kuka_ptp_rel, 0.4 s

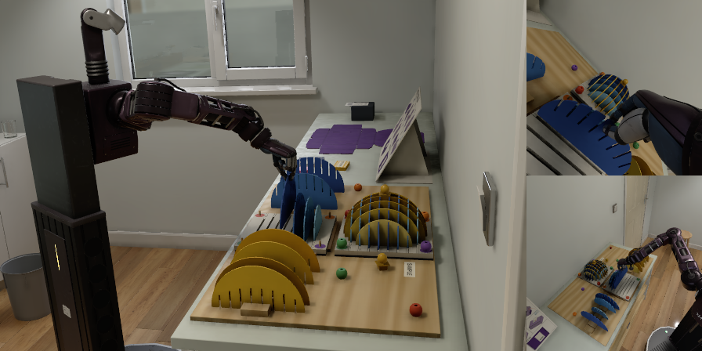R joints 60 123 -79 123 49 -53 78, 267 -555 184, 4 -12 -99, 59 -80 12, 0, tips 17 34 103, 16 46 105, 5 33 54, -8 32 49, -18 32 46. Torso joints 691. Base. Camera -858 -1655 683, 65 70 -30, 72 -70 -6

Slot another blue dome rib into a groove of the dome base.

PTP_REL {A1 0.68, A2 -1.14, A3 -4.04, A4 0.14, A5 -5.12, A6 1.38, A7 3.28}
